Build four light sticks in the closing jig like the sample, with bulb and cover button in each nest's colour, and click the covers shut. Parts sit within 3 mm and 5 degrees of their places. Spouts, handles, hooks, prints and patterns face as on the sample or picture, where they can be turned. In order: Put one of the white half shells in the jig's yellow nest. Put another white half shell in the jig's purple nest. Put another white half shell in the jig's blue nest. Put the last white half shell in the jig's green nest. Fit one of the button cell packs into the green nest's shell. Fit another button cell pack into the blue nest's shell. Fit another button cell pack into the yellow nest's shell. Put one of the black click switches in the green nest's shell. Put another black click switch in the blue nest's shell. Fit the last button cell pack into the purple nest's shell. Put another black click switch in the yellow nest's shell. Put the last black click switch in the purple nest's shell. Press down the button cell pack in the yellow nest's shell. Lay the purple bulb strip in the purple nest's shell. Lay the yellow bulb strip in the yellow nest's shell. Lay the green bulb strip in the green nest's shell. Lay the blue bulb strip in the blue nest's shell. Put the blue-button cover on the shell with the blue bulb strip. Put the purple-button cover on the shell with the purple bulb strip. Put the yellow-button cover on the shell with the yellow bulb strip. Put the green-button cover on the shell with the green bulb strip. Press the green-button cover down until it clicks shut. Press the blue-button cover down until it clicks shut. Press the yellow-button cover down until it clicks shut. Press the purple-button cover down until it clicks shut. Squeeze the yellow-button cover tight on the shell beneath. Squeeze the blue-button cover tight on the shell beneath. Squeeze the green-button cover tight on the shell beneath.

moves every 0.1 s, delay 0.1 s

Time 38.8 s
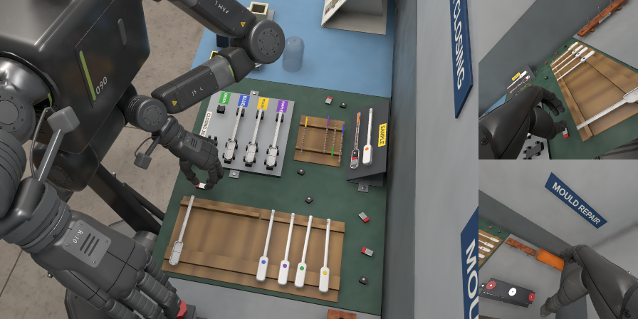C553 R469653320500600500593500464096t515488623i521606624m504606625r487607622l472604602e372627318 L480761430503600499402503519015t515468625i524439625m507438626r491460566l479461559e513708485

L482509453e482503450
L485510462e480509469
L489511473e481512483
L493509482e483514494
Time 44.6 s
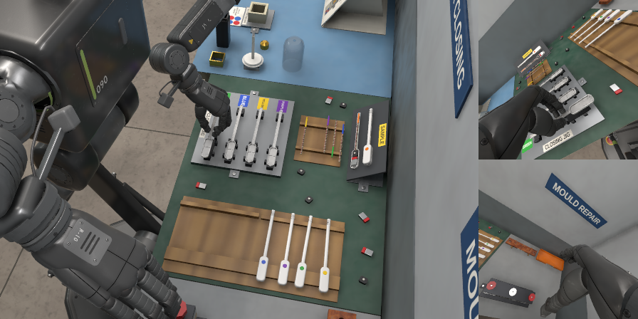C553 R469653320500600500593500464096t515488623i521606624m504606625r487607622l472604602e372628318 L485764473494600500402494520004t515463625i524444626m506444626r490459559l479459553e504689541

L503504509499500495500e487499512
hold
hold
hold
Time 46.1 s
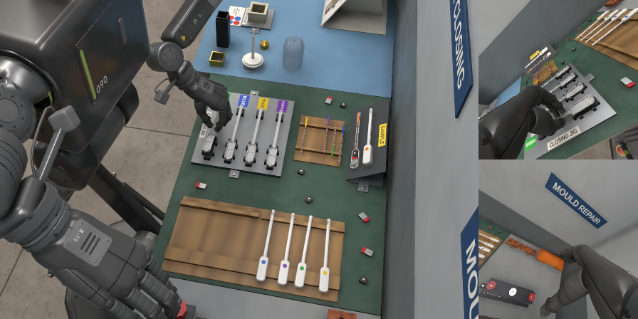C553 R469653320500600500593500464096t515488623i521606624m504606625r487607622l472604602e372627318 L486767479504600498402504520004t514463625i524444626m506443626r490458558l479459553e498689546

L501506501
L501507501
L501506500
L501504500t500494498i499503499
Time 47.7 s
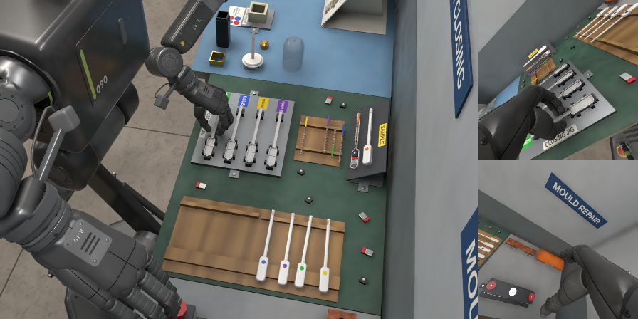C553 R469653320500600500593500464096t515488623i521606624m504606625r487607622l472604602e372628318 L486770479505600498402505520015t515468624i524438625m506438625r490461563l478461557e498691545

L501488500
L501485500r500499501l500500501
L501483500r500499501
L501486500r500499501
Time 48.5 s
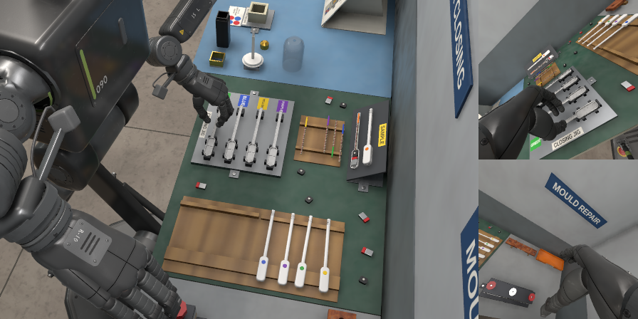C553 R469653320500600500593500464096t515488623i521606624m504606625r487607622l472604602e372627318 L486762479505600498402505520015t515468624i524438625m506438625r490460566l479461559e497687548

hold
Lt500504501i500494502m500503498
Lt500518503i498479504m499514485
Lt500533501i495466501m499520466
Lt500538498i495465497m499512459
Lt501528496i494476495m501503468
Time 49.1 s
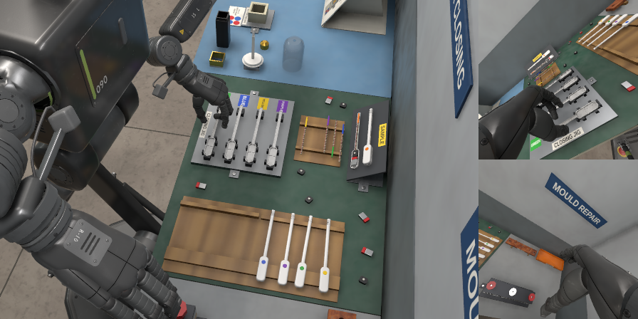C553 R469653320500600500593500464096t515488623i521606624m504606625r487607622l472604602e372627318 L486762479505600498402505520027t515478626i523425628m506448616r490460566l479461559e497687548

Li495488497m501499483
Lm501500493
hold
Lt500493502i500502501
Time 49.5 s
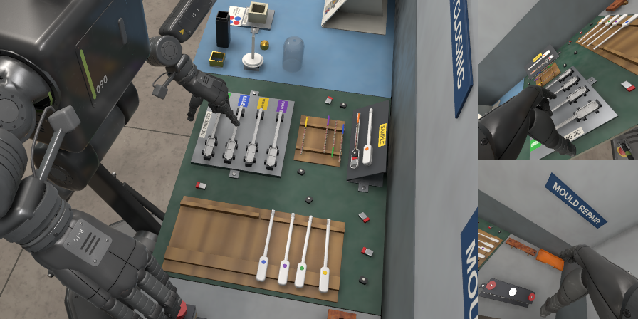C553 R469653320500600500593500464096t515488623i521606624m504606625r487607622l472604602e372628318 L486762479505600498402505520071t516512623i516395624m506456576r490460566l479461559e497687548

L504499498t500487501i500507501m500500499
L509499495500498501500t500485500i500512501
L521499486499494503500t500488496i500513499e512502489
L533500478498490504500t499490491i499512492e518503483
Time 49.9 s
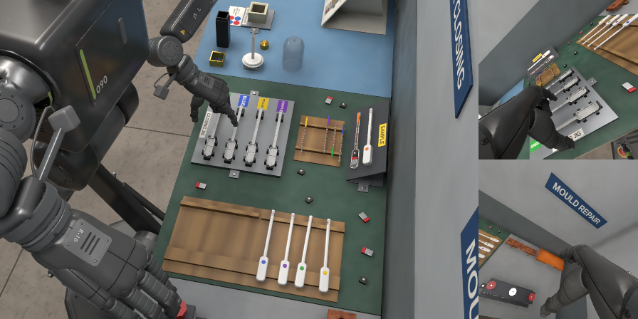C553 R469653320500600500593500464096t515488623i521606624m504606625r487607622l472604602e372627318 L487762478504600498402505519055t516500624i515403625m506456574r490460566l479461559e498687548

L544500471498487505500t500488484i500512485e522504478
L549500468498486505500t500490486i501511484e523504475
L552499465497485505500t501489491i502510490e524504472
L552499465497485504500t501490496i501510496e522504471
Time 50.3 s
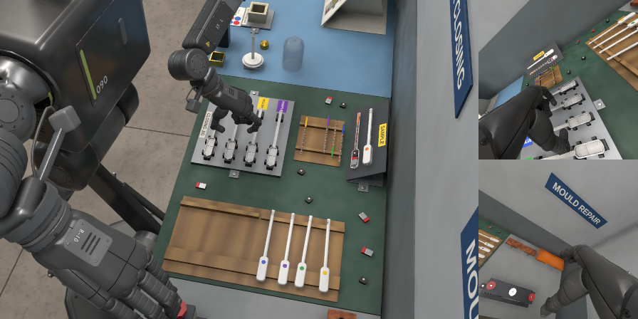C553 R469653320500600500593500464096t515488623i521606624m504606625r487607622l472604602e372628318 L502762468499600496400499503032t516485610i516421611m506456574r490460566l479461559e506688540

L551499465497485503500t501494499i501506499e520505470
L551499466497485502500t500498500i500505500e519505469
L551499466496485501500i501504500e517506467
L551500466496485500500e516506466
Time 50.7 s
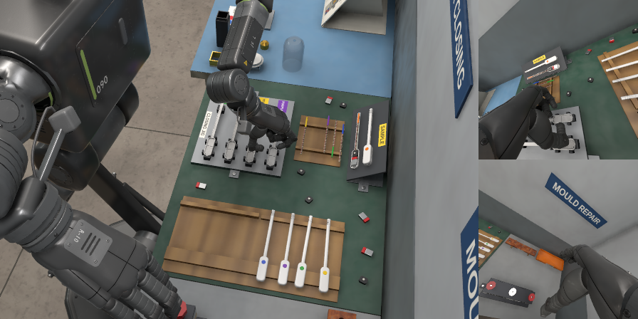C553 R469653320500600500593500464096t515488623i521606624m504606625r487607622l472604602e372628318 L520762455496600491401494484019t517477606i517429607m506456574r490460566l479461559e514690527

L551500465497485500500t500497500e514507463
L550500466497485499500t501496499i500501500e513506460
L551502466498485498500t501498499i500502499m500500499r500500499e511507457
L550505466498485496500i500501500m500500501r499500500e508508453
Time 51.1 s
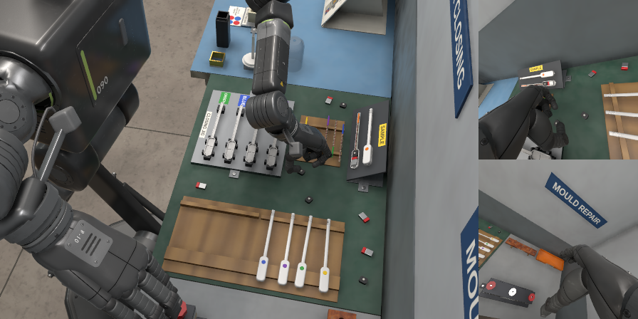C553 R469653320500600500593500464096t515488623i521606624m504606625r487607622l472604602e372628318 L543762439498599485408492462015t517475607i518433608m506456574r490460566l479461559e520692513

L547510468499485496500i500501500m500500501e505509451
L544514469499484495500t500497499i500503499m500500498r500499498l500500498e501509448
L537518474499485495500t499500500i500501500m500500499r500500501l500501500e497510450
L531517478499486495500t500498500i500502500m500500499r500500499l500500499e494508452
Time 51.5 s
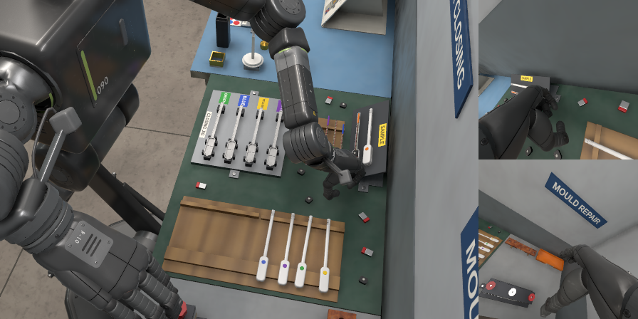C553 R469654320500600500593500464096t515488623i521606624m504606625r487607622l472604602e372628318 L562766425505599484418495443013t517474606i518435607m506457574r490460565l478461559e523696493

L522516486500488496500t500500501i500498501m500500501r500500502l501500501
L515512491500491496500m500500501r500500501
L509508496500495497500
L505503498500497498500
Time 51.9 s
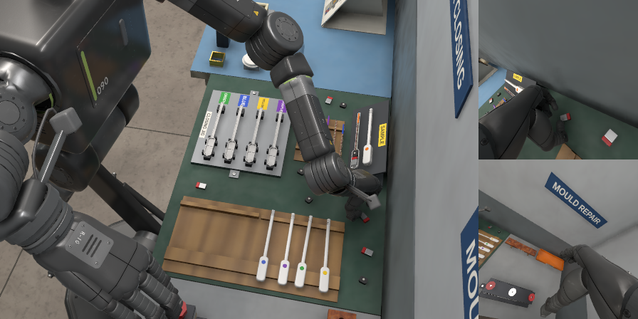C553 R469654319500600500593500464096t515488623i521606624m504606625r487607622l472604602e372628318 L572772418513598485428499430012t517473606i518434608m506457574r490460566l479461559e520698477

hold
hold
L500500501
hold
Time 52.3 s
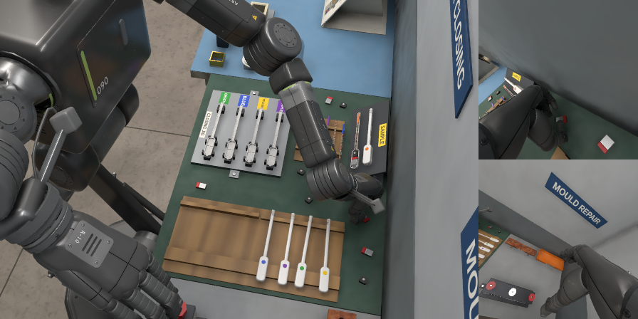C553 R469654320500600500593500464096t515488623i521606624m504606625r487607622l472604602e372627318 L574773417515598485430500428013t517473606i518434608m506457574r490460566l479461559e519699474

hold
L500500501502501502500
L500502501504502504500
L500504500508503507500
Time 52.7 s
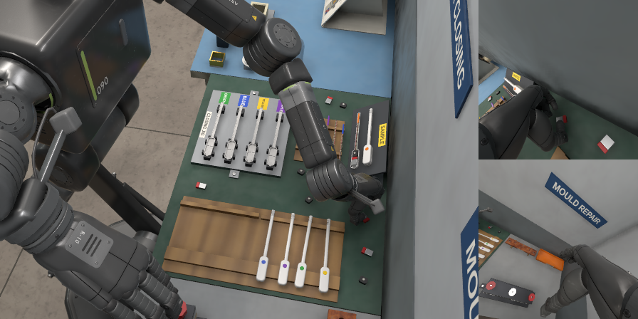C553 R469654320500600500593500464096t515488623i521606624m504606625r487607622l472604602e372628318 L574774417514598486430500429013t517473606i518434608m506457574r490460566l479461559e519699474

L500507500510503510500
L500507499509503509500
L500507500506502506500
L499506501503501503500
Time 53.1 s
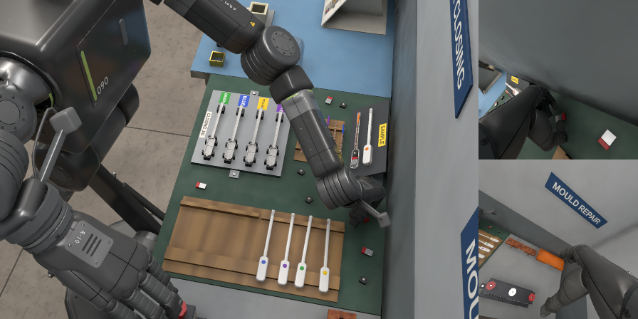C553 R469654319500600500593500464096t515488623i521606624m504606625r487607622l472604602e372628318 L573776417503600497427500431013t517473606i518434608m506457574r490460566l479461559e518698465

L499504501
L500502502
hold
hold
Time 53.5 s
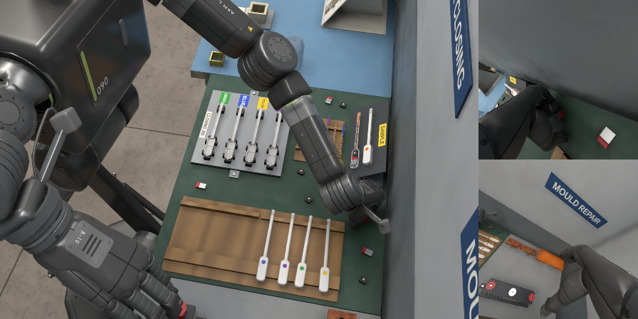C553 R469654320500600500593500464096t515488623i521606624m504606625r487607622l472604602e372627318 L573778417500600500427500432013t517473606i518434608m506457574r490460566l479461559e516698462

Lt500497500i500503500
Lt500495500i500505500
Li500505500
Li500505500
Lt500498500i500505500
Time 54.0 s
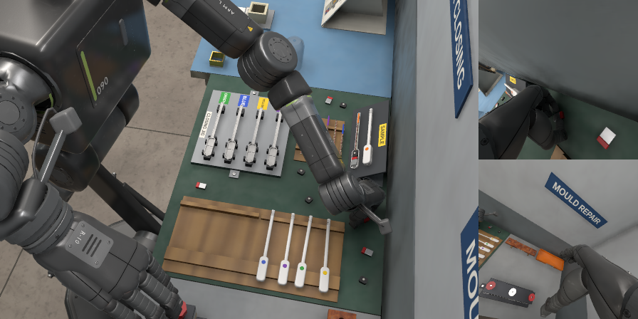C553 R469654320500600500593500464096t515488623i521606624m504606625r487607622l472604602e372627318 L573778417500600500427500432008t517470606i518437608m506457574r490460566l479461559e516698462

Li500505500
Lt500498500i500501500
Lt500500499i500502498r500500499
Lt501498498i501504497m500500497r500500497l500500498
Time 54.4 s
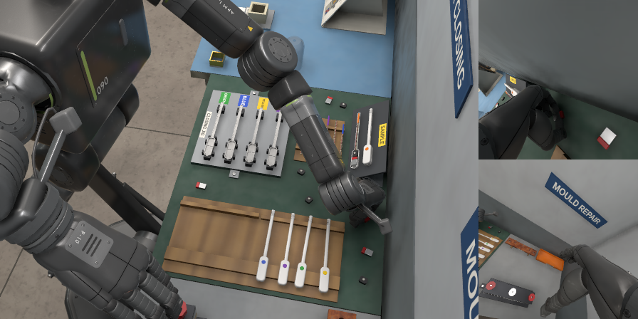C553 R469654320500600500593500464096t515488623i521606624m504606625r487607622l472604602e372627318 L573778417500600500427500432004t517468607i518441609m506457574r490460566l479461559e516698462

hold
Lt501497499i501504499m500500497r500500497l500500497
Lt500497499m500500497r500500497
L500500501m500500497r500500497l501499498
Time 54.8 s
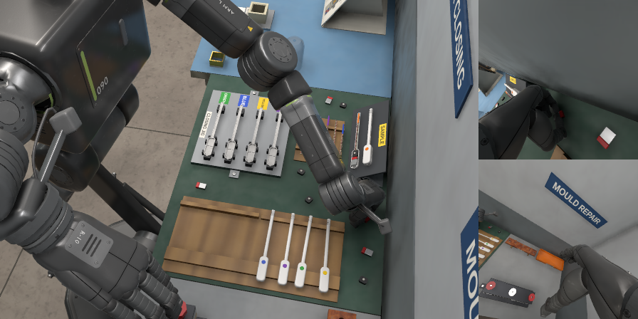C553 R469654320500600500593500464096t515488623i521606624m504606625r487607622l472604602e372627318 L573778417500600500427500432003t518467606i519442608m506457571r490460563l479461557e516698462

Lm500500497r500500497l501499498
hold
Lm500500497r500499498l500500498
L500500501
L500498501
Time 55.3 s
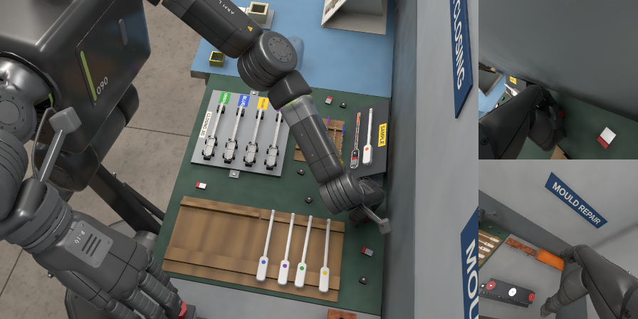C553 R469654320500600500593500464096t515488623i521606624m504606625r487607622l472604602e372627318 L573778417500600500427500432003t518467606i519442608m506457567r490460560l479460554e516698462

L499493501500501500500m500499499r500499499l500499499
L498485502499502501500
L495479504498508503500
L489476508495518506500t500497498r499499499e519490548
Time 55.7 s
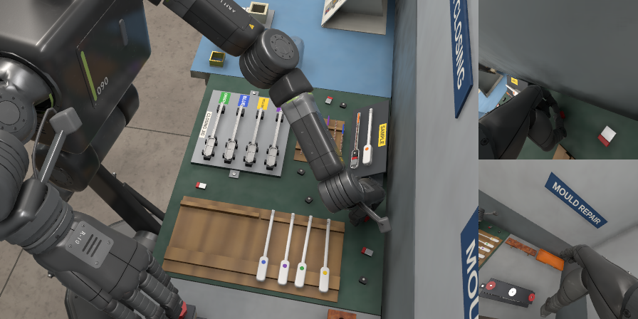C553 R469654319500600500593500464096t515488623i521606624m504606625r487607622l472604602e372627318 L573777417500600500426500433003t518467607i519442608m506456565r490459559l479459553e518697465

L481476513494528510500
L472478518493537514500
L466482519494543517500
L463487519496545517500e504484554
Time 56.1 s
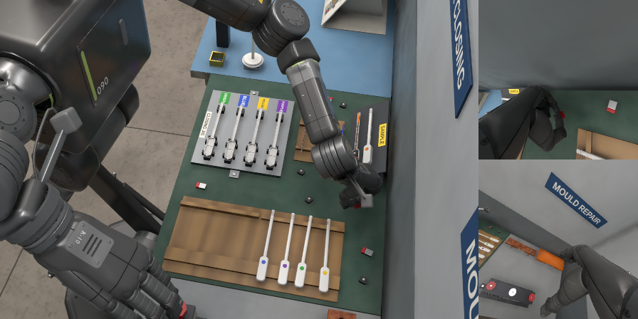C553 R469654320500600500593500464096t515488623i521606624m504606625r487607622l472604602e372628318 L565767421486599495408486462003t518467606i519442608m506456565r490458558l478459553e524693487

L462492518499546517500e502484541
L462495517501547515500e502485529
L462498517503546513500
L461499517504546511500
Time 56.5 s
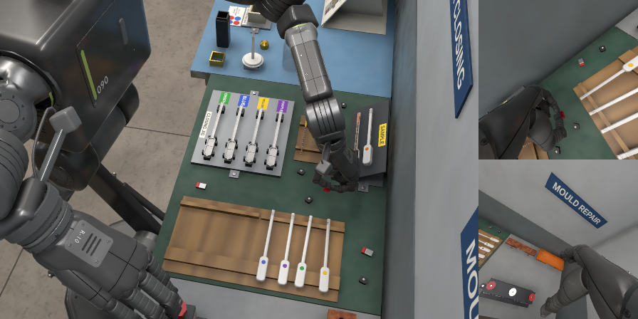C553 R469653320500600500593500464096t515488623i521606624m504606625r487607622l472604602e372628318 L549763429465593510409464522003t518467606i519442608m506456565r490458558l478459553e525687505

L459500517505546509500
L459500517504546506500
L458500518503546503500
L458500519502546501500e499493512
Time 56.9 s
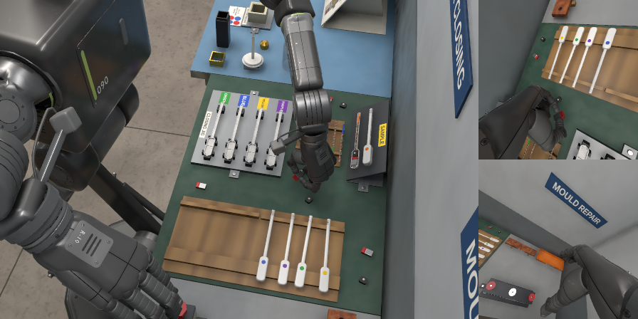C553 R469653320500600500593500464096t515488623i521606624m504606625r487607622l472604602e372628318 L534763437470588537444452568003t518467606i519442608m506456565r490458558l478459553e525684511

L457499519500546500500e499492513
L457500520497546500500e497492516
L457501522495545501500
L458503523492545502500
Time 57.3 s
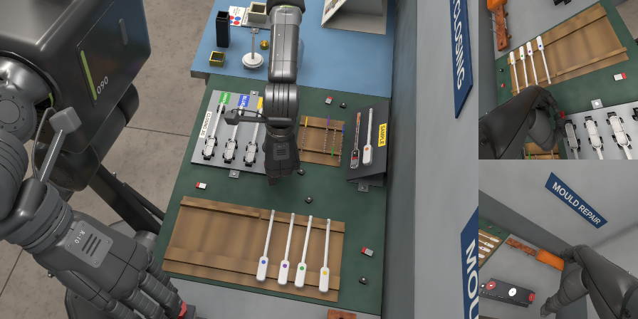C553 R469654320500600500593500464096t515488623i521606624m504606625r487607622l472604602e372628318 L517763445498588548495452587003t518467606i519442608m506456565r490458558l478459553e524682516

L458505523491546504500
L459506523489546506500
L461507523489546509500
L465508522489545511500
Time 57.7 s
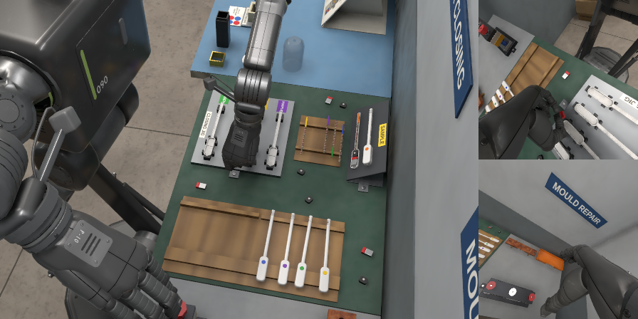C553 R469653320500600500593500464096t515488623i521606624m504606625r487607622l472604602e372628318 L501765453520593531552463577003t518467606i519442608m506456565r490458558l478459553e521680525

L468509520490545514500
L474508517492544516500e506497492
L480507513494540516500e509500484
L487505509496533513500
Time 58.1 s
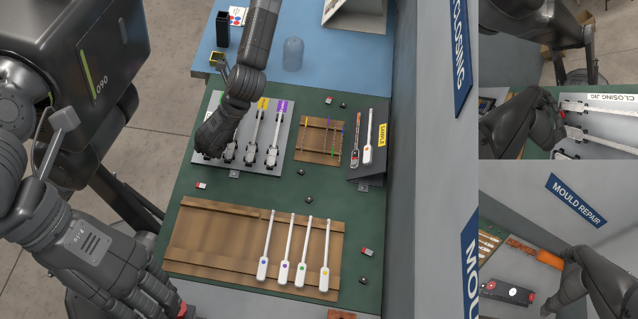C553 R469653320500600500593500464096t515488623i521606624m504606625r487607622l472604602e372628318 L489768460516598508589482542003t518467606i519442608m506456565r490458558l478459553e520678528

L492504506498524510500
L496502503500514506500
L499501501501507503500
hold
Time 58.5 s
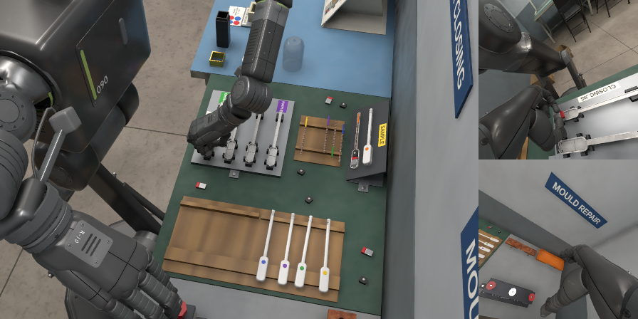C553 R469653320500600500593500464096t515488623i521606624m504606625r487607622l472604602e372628318 L483770463501600500600499502003t518467606i519442608m506456565r490458558l478459553e523679522

hold
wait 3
L500500501
L500500502
hold
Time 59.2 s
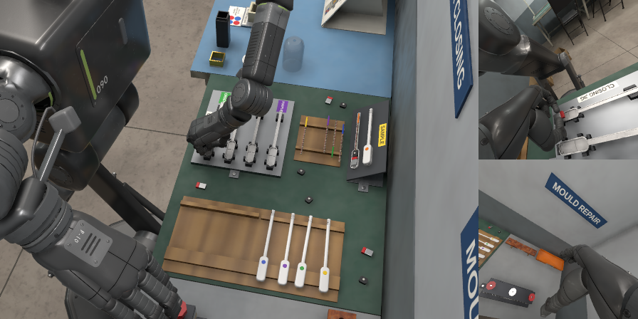C553 R469653320500600500593500464096t515488623i521606624m504606625r487607622l472604602e372628318 L483770463500600500600500499003t518467606i519442608m506456565r490458558l478459553e523680521

hold
hold
L501500500501502500500
L501501500502504500500
L501502500505508500500
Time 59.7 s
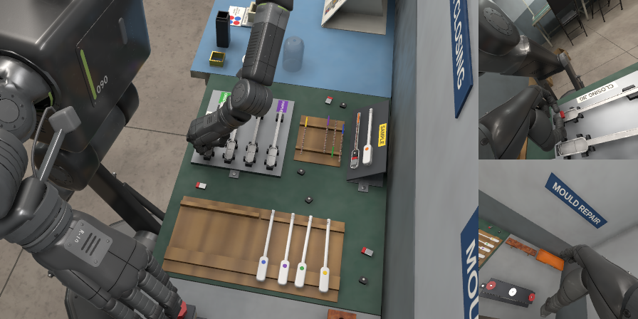C553 R469653320500600500593500464096t515488623i521606624m504606625r487607622l472604602e372628318 L483770463500600501600500497003t518467606i519442608m506456565r490458558l478459553e523680521

L500503500507511499500
L500504500507510499500
L501504501504506499500
L501503501502503500500
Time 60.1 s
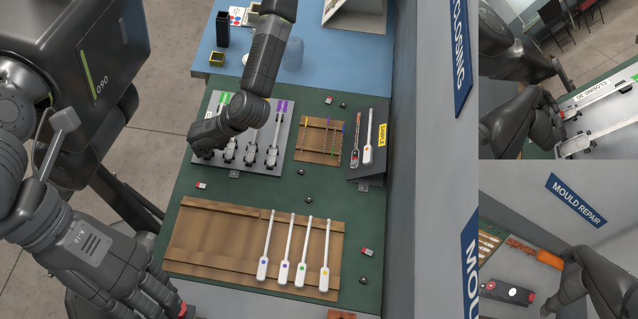C553 R469653320500600500593500464096t515488623i521606624m504606625r487607622l472604602e372628318 L483771463502600509599500486003t518467606i519442608m506456565r490458558l478459553e526682513

L500502501t500498499
L500501501t500499500i500501500
Lt500501500i500499500
L501501501t500502500i500498500
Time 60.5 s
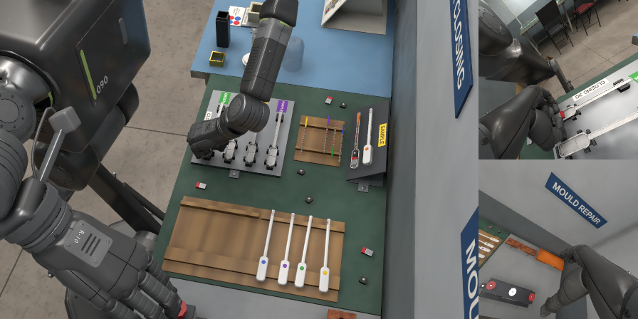C553 R469653320500600500593500464096t515488623i521606624m504606625r487607622l472604602e372627318 L483772463502599510599500483003t518467607i519442608m506456565r490458558l478459553e526682511

Lt500503500i500497500
Lt500503500i500497500
Lt500503500i499495500m500501504r500500502l500500502
Lm500500506r500500504
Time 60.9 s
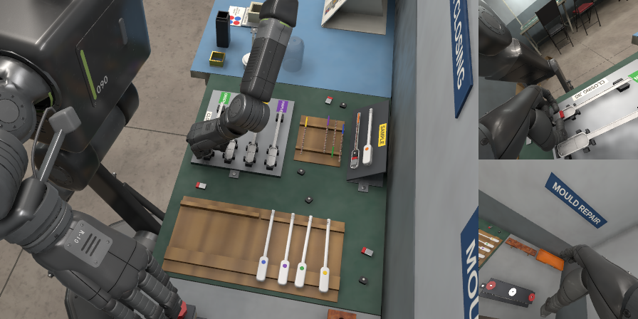C553 R469653320500600500593500464096t515488623i521606624m504606625r487607622l472604602e372628318 L483773464502599510599500483008t518470606i519439608m506456565r490458558l478459553e526683511

Lm500500506r500501503l501502504
Lm500500505r500500502l500501503
Li500500499m500500504r500500502
Lr500500502l500500502
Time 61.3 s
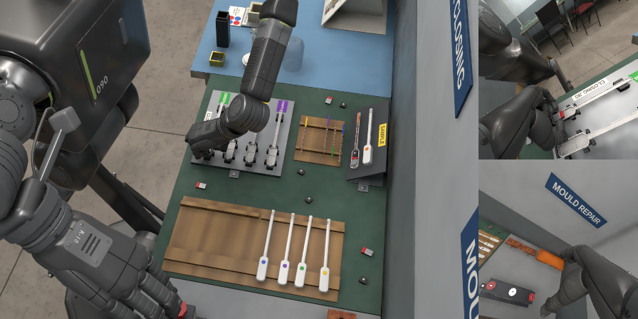C553 R469653320500600500593500464096t515488623i521606624m504606625r487607622l472604602e372628318 L483773464502599510599500483011t518472606i518435608m506456572r490459561l478460556e526683511

Lr500500502
Lr500500502
Lr500500502l501500501
hold
L501497500t500495500i500505500r500501502l501501501
L502493500498500500500
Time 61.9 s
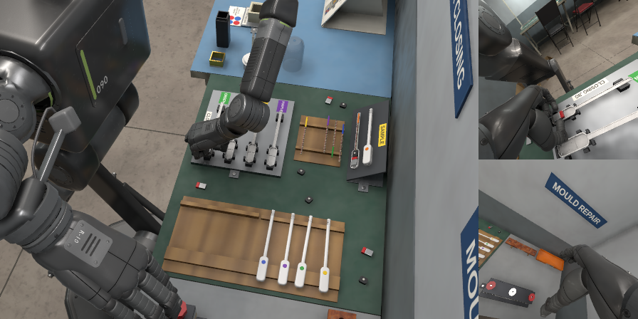C553 R469653320500600500593500464096t515488623i521606624m504606625r487607622l472604602e372628318 L483773464502599510599500483011t518471606i518435607m506456574r490459565l479460559e526683511

L504492500496501501500
L506495500493502501500t500498500i501505500
L506498499493503501500t500498500
L505500499494502501500
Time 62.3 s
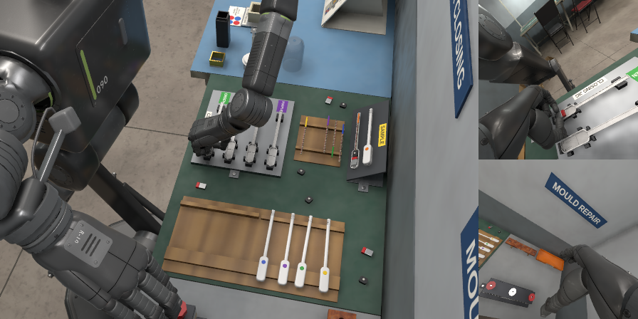C553 R469653320500600500593500464096t515488623i521606624m504606625r487607622l472604602e372628318 L484770463501600504598500482003t518466607i518442608m506456574r490460566l479461559e526681514

L503501500497501501500t500497500
L502503500t500497500
L501504500t500500499i500502499
L500505500t500496497i501507497m500500498r500500498l500499499
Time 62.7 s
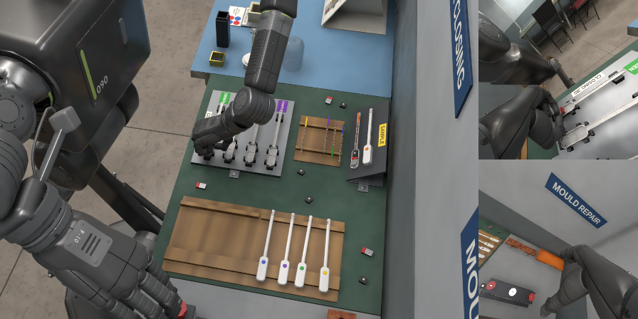C553 R469653320500600500593500464096t515488623i521606624m504606625r487607622l472604602e372628318 L485771462500600500598500480000t518463607i519443608m506456574r490460566l479461559e525681515

L500506501t500501500i500501500m500501500r501500500l500499500
L500506501t500495497i500504498m500500499r500500499l500500499
L501506501t500500501i499495503m500500501r500500501l500500501
L501506501
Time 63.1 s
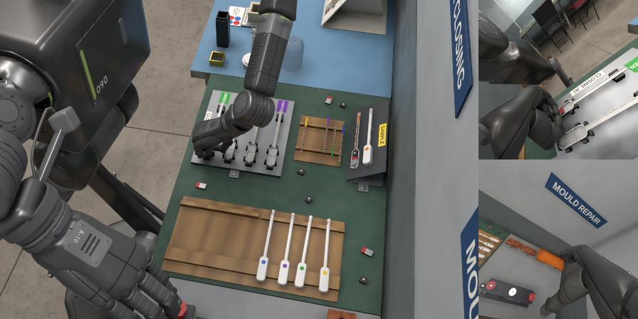C553 R469653320500600500593500464096t515488623i521606624m504606625r487607622l472604602e372627318 L485773462500600500598500480000t518461605i520448604m506457573r490460565l479461559e525682515

Li499493505
L502505501i498493506
Li498492507
Li498492508
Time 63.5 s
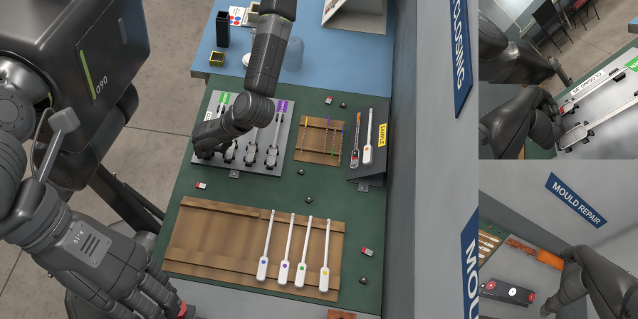C553 R469653320500600500593500464096t515488623i521606624m504606625r487607622l472604602e372627318 L485773462500600501598500480000t518462606i520447604m507456574r490460566l478461560e525682515

Li498491508
Li497490508
Li497490508
L501503502i497489509e501499499
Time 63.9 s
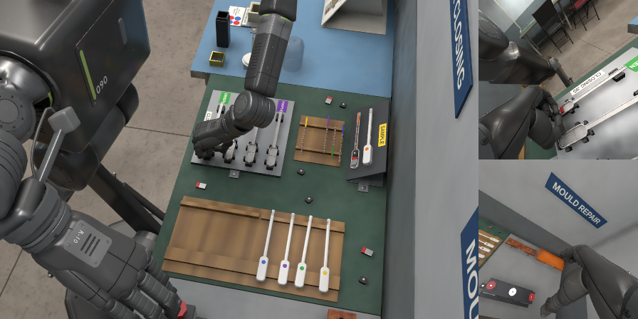C553 R469653320500600500593500464096t515488623i521606624m504606625r487607622l472604602e372627318 L485773462500600501598500480000t518462606i519446605m507456574r490460566l478461560e525682515

L501500502t500503500i497486508e502497499
L500499502t500509502i496479506
L499499502t500509501i496477504
L498499502i496480503
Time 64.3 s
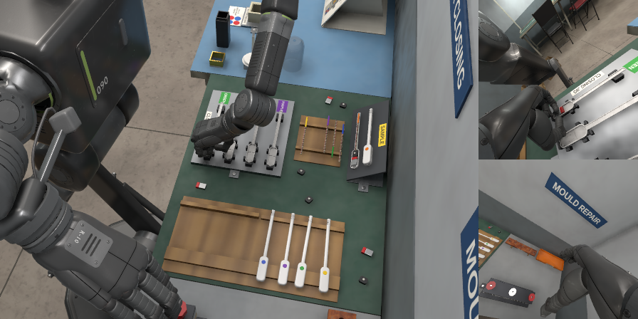C553 R469654320500600500593500464096t515488623i521606624m504606625r487607622l472604602e372628318 L485772462500600500598500480006t518467607i517436610m507456574r490460566l478461560e525681515

L496499502t500503499i499492500
L494498502i502508497
L494499502i502513496
L497501502
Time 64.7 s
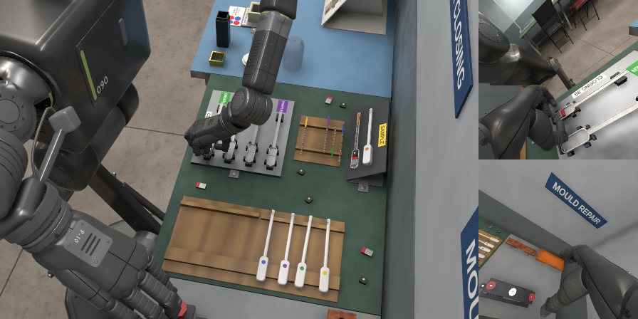C553 R469653320500600500593500464096t515488623i521606624m504606625r487607622l472604602e372628318 L483772463500600500598500480016t518472606i516427610m506456574r490460566l478461560e525681515

L499503501i501503498
L501503501i501506499
L500503500t500499500
Lt500498500
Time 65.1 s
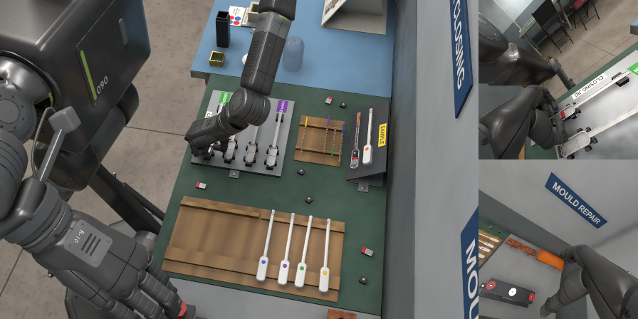C553 R469653320500600500593500464096t515488623i521606624m504606625r487607622l472604602e372628318 L483773463500600500598500480011t518472606i518436608m507456574r490460566l478461560e525682515

Lt500497500i500505500
L501500501t500496500i500505500
hold
Lt500497500i501505500
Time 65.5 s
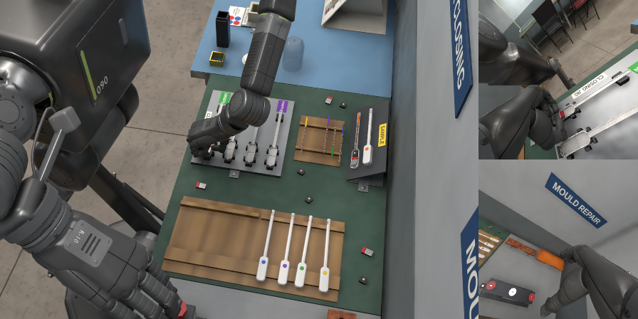C553 R469653320500600500593500464096t515488623i521606624m504606625r487607622l472604602e372628318 L483773463500600500598500480004t518468606i518442608m507456574r490460566l478461560e525682515

Lt500499500i500501500
Lt500499499i500502499r500500499l501500499
Lt500497498i500503498m500500497r500500497l501500497
hold
L501499501499500500500t500496498i501505498m500500497r500500497
L501498501497500501500m500500497r500500497l500500498
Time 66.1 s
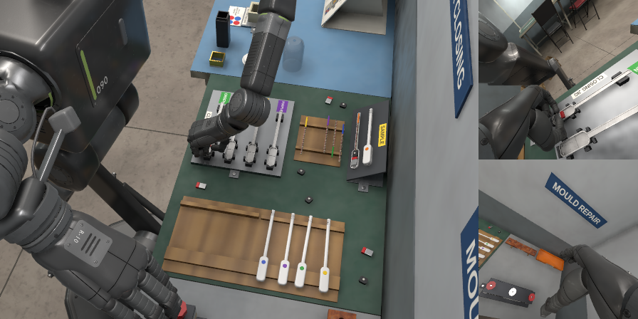C553 R469653320500600500593500464096t515488623i521606624m504606625r487607622l472604602e372628318 L483773463500600500598500480003t518467607i518442608m507456572r490460564l479460557e525682515

L501497501495500501500m500500497l500500498
L501497501494500501500m500500497r500500497l500500498
L501497501495500501500m500500497r500500497l500499498
L500497501
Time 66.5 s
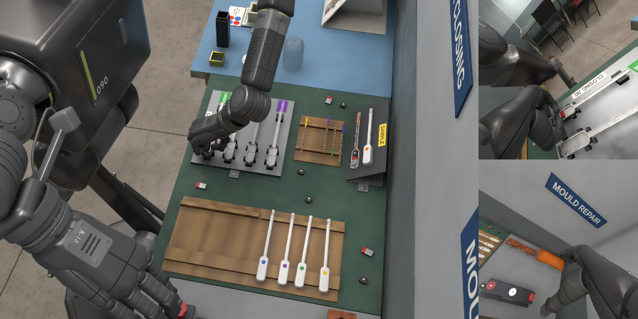C553 R469653320500600500593500464096t515488623i521606624m504606625r487607622l472604602e372628318 L483772463499600496598500480003t518467607i518442608m507456569r490460561l479460555e524681518

Lm500500497r500499498l500499498
hold
hold
L501501500m500499500r499498499
